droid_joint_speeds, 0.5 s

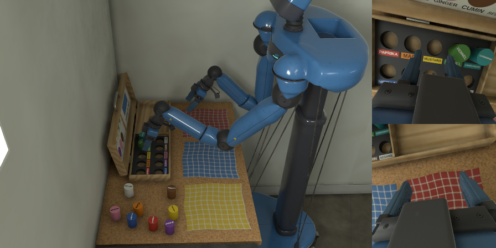R joints 9 -10 143 5 -99 -7, 436 -251 959, 57 0 -82, 0 -100 0, 94. L joints -21 32 83 -8 -94 19, 655 27 916, 38 0 -93, -1 -100 0, 47. Torso joints 650. Base. Camera 513 1513 2154, -3 -80 -60, -100 3 1

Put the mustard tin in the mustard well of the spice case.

[0.00, 0.00, 0.00, 0.00, 0.00, 0.00, 0.00, 0.33, -0.30, 0.50, 0.12, -0.16, -0.31, 0.42, 0.000, 0.000, 0.000, 0.000]
